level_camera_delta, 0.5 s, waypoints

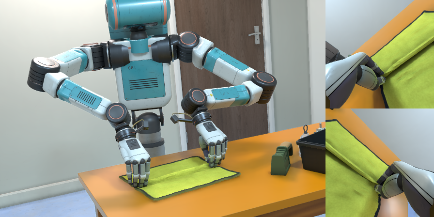R -108 489 1342, 0 100 -1, 46 0 -89, 0, tips 15 42 122, 17 58 121, 3 52 125, -13 48 120, -28 51 106. L 113 489 1455, 0 100 0, -46 0 89, 0, tips 16 -40 123, 21 -55 121, 7 -53 124, -12 -48 119, -28 -50 106. Camera 507, -2 20 98, 100 10 0

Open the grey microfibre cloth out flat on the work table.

R504468492500499499500t507538474i503481493m502483491r500501500l500500500 L503467494498499500500t506460473i499522490m498515492r500500500l500500500
